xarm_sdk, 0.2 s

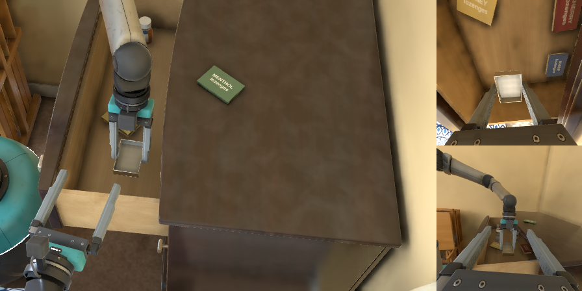R 380 -200 292, 17 98 0, 98 -17 -1, 80. L 415 -30 127, -2 -26 -97, 100 -5 0, 52. Camera 555 -644 1112, 3 56 -83, 99 7 9
right.set_servo_cartesian([380.1, -200.5, 292.1, -98.9, -89.2, -1.1])
right.set_gripper_position(850)
left.set_servo_cartesian([414.8, -29.9, 127.0, -179.7, 15.0, 86.9])
left.set_gripper_position(553)

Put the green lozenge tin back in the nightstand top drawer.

right.set_servo_cartesian([380.2, -199.8, 292.1, -98.4, -89.3, -1.5])
left.set_servo_cartesian([414.8, -39.9, 76.1, -180.0, 15.4, 89.4])
left.set_gripper_position(452)
